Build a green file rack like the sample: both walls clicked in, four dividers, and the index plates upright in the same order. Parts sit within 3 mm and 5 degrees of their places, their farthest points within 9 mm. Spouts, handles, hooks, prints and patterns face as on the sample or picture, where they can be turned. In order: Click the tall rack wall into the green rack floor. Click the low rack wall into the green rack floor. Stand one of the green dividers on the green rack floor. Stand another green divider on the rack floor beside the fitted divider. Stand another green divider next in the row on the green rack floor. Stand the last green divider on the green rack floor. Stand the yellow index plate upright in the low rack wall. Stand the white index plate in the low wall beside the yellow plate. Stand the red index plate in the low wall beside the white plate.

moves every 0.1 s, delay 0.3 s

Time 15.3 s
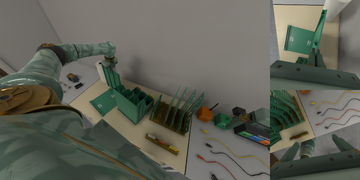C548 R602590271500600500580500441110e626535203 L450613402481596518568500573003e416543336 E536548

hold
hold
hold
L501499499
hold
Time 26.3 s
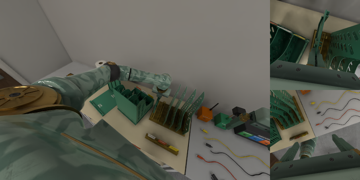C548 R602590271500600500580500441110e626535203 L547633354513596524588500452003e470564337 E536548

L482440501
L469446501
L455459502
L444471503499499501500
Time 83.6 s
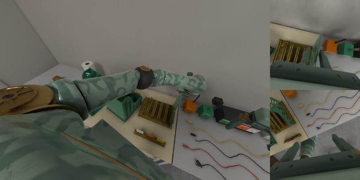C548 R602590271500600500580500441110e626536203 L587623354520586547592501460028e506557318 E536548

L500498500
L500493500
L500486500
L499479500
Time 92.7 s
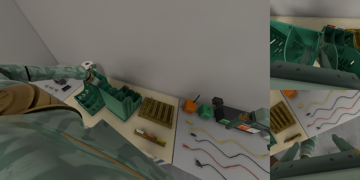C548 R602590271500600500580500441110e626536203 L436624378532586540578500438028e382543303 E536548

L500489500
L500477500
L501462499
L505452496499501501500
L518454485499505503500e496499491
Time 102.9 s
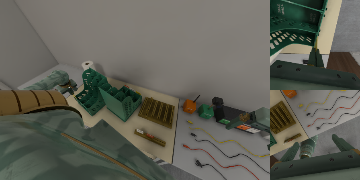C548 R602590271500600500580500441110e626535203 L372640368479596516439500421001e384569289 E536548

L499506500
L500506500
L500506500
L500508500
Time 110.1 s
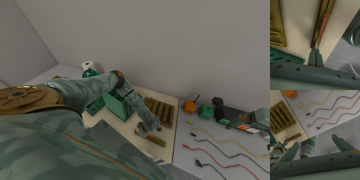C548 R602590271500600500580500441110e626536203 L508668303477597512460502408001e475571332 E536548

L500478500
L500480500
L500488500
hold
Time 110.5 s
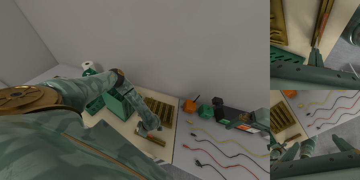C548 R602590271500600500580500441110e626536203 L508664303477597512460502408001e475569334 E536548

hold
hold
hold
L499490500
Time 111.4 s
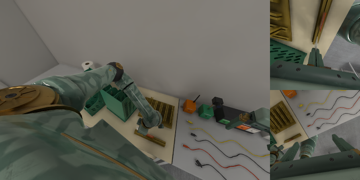C548 R602590271500600500580500441110e626536203 L508654303478597512460502408001e474562337 E536548

L452467519
L446475520e430481503
L443483521e418493493
L441488522e412499481
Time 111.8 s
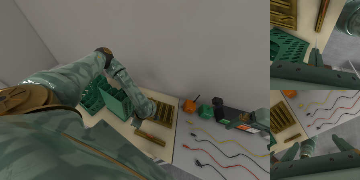C548 R602590271499600500580500441110e626536203 L497636308478597512460502408001e461547343 E536548

L440493522e412501469
L440497523501501501500e419500458
L440499524500507501500
L441500524500513502500
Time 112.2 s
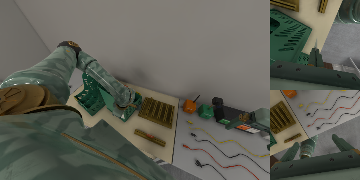C548 R602590271499600500580500441110e626536203 L473627317478597511461502408001e426543340 E536548

L441501525500516502500
L441501526500515502500e458495442
L441501526500509502500e468498447
L442502525500504501500
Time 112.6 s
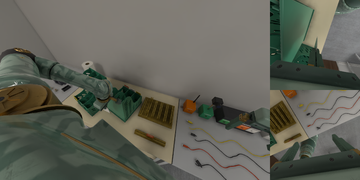C548 R603590271500600500580500441110e626536203 L448627328479597513452501413001e394541320 E536548

L442504526
L442506526e490499476
L443509525e493502483
L445512525e497503493
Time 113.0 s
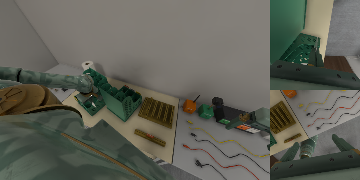C548 R602590271500600500580500441110e626536203 L423627339480597516439500421001e379539297 E536548

Re500500500 L451517522e501504501
L460520518e503504507
L474520512
L487518506
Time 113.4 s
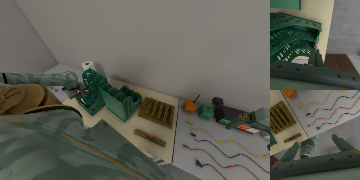C548 R602590271500600500580500441110e626536203 L398631351480597516439500421001e377539290 E536548

L496510502
hold
L500500500
hold
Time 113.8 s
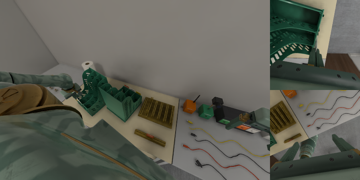C548 R602590271500600500580500441110e626536203 L386640356480597516439500421001e378541294 E536548

hold
L500502500500501500500e501496504
L500504499e502495506
L500505499e503497508
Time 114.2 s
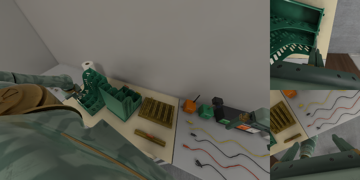C548 R602590271500600500580500441110e626536203 L385641357479597516439500421001e378541295 E536548

L500506500e503497508
L500506500e503498507
L500507500e504500509
L500509500e505500511
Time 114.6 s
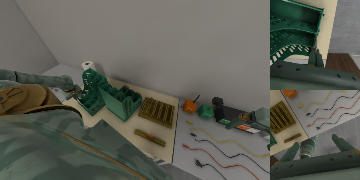C548 R602590271500600500580500441110e626536203 L385643357480597516438500422001e379540297 E536548

L500511500e506499513
L500516500e509501517
L500520500e511502520
L500516500e510503517
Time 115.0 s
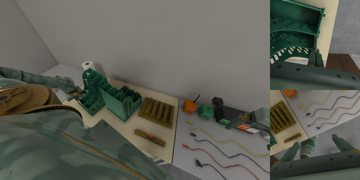C548 R602590271500600500580500441110e626536203 L385647357480597516438500422001e381539302 E536548

L500511500500500500527
L500505500
hold
hold
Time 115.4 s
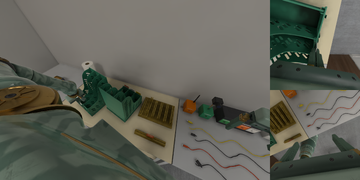C548 R602590271500600500580500441110e626536203 L385654357480597516438500422001e386540309 E536548

hold
hold
hold
L500489499
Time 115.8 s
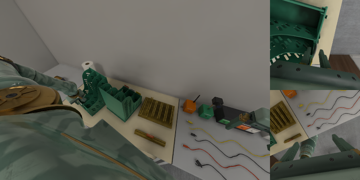C548 R602590271500600500580500441110e626536203 L385655357480597516438500422028e387541311 E536548

L501477499
Re500500501 L503463498e485484475
L506452497
L513445495
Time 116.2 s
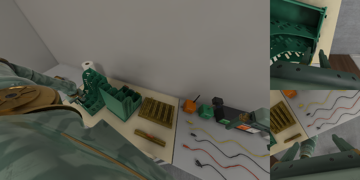C548 R602590271500600500580500441110e626536203 L385652357480597516438500422028e385540309 E536548

L522443492
L533448490499499499500e493488477
L543455490e497492489
L552464491499498498500e501497502
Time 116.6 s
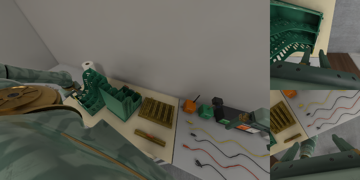C548 R603590271500600500580500441110e626536203 L390631355480597516438500421028e379533296 E536548

L558472492499497497500
L562481493498497497500
L564487495498497497500
L566492495498497496500
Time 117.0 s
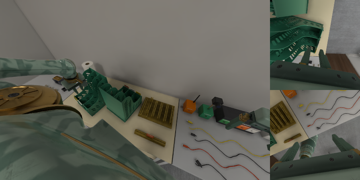C548 R602590271500600500580500441110e626536203 L410612351482597515440501420028e377528291 E536548

L566495493498496496500
L565497489498496496500
L564499485498496496500
L561500479498496496500
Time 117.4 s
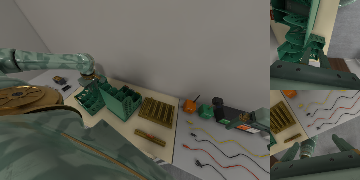C548 R602590271500600500580500441110e626536203 L437606348486598512444502417028e383531305 E536548

L559500474498496496500e537519535
L557502468498496495500e543514533
L555504464498496496500e546514531
L552507461498496496500e550519526
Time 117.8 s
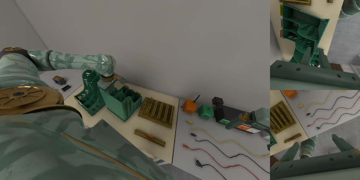C548 R602590271500600500580500441110e626536203 L465606340490599508449502414028e397541323 E536548

L549511459498497496500e553520521
L547516458498497496500
L545520458498497496500
L544526461499497497500
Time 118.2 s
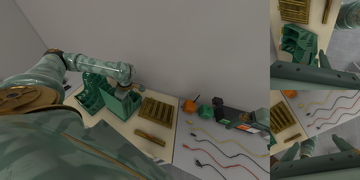C548 R602590271500600500580500441110e626536203 L489609324495600506454503411028e418548336 E536548

L542532464499497497500
L539540470
L535548476499499498500
L529555482
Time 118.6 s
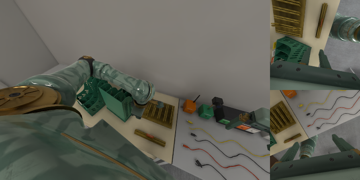C548 R602590271500600500580500441110e626536203 L508619306499600504458503409028e444558341 E536548

L522557488
L513556493
L507552497
L503541500
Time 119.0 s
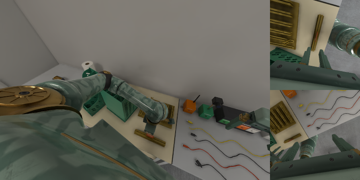C548 R602590271500600500580500441110e626536203 L523640296500600503459503409028e461574334 E536548

L500527501
L498514501
hold
hold
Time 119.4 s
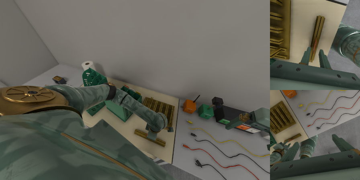C548 R602590271500600500580500441110e626536203 L527660294501600503459503409028e464586326 E536548

hold
hold
hold
L500507500500499500500
L501514501499499500500
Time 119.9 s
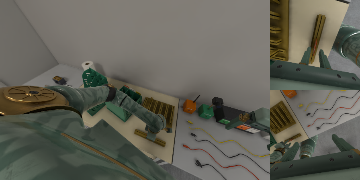C548 R602590271500600500580500441110e626536203 L526662294501600503459503409028e464587325 E536548

L501516501
L500513501
L499507500
hold
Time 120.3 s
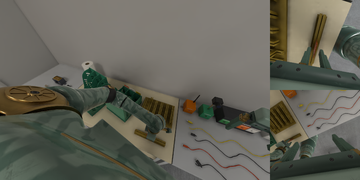C548 R602590271500600500580500441110e626536203 L527665294501600502460502408028e464588324 E536548

L500500500
L500500500500500500472
hold
hold
hold
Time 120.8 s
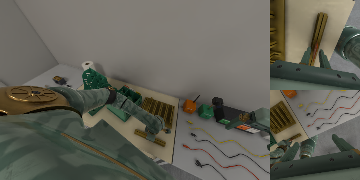C548 R602590271500600500580500441110e626536203 L527669295501600502460502408028e464590322 E536548

L500498500
L500490500
L500482500
L500479500
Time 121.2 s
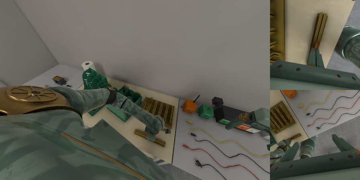C548 R602590271500600500580500441110e626536203 L527669295501600502460502408001e464590322 E536548

L500480500
L500488500
hold
hold
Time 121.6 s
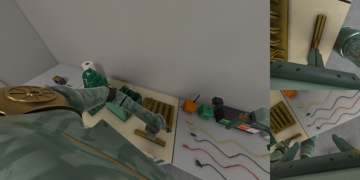C548 R602590271500600500580500441110e626536203 L527662295501600502460502408001e463587325 E536548

L498490500
L496478501
L488467505
L478460508
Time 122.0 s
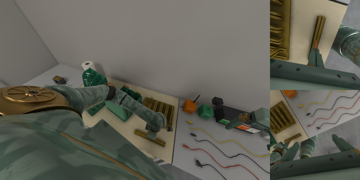C548 R602590271500600500580500441110e626536203 L527660295501600502460502408001e463586326 E536548

L465460513
L454464517
L448472520500502501500
L444478522500504501500
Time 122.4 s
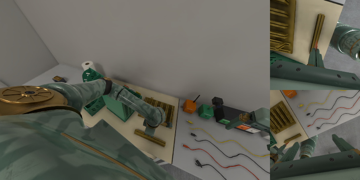C548 R602590271500600500580500441110e626536203 L521646297502600502460502408001e458579332 E536548

L442482522499507501500
L442486523499509501500
L441490523500509502500
L441492523500509502500
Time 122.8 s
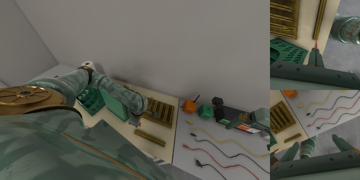C548 R602590271500600500580500441110e626536203 L500633305502600502457502410001e435567337 E536548

L441493522499509501500
L440493522499508501500
L440494522500505501500
L441495522500503501500
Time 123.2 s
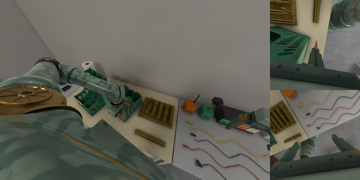C548 R602590271500600500580500441110e626536203 L475628316501600501445501416001e406552328 E536548

L441496522
L441498522
L441501521e486479470
L441504521e490486476
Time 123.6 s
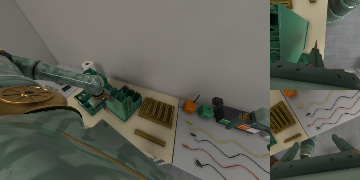C548 R602590271500600500580500441110e626536203 L449626326500600500439500421001e387535311 E536548

L442509521e494492485
L444514521e498498495
L453523518e500507503
L465529513e503513511
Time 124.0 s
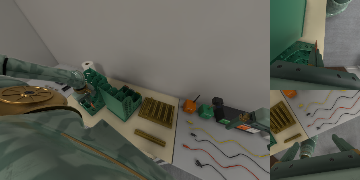C548 R602590271500600500580500441110e626536203 L422626336500600500439500421001e381525298 E536548

L479527508
L491522503
L498512501
hold
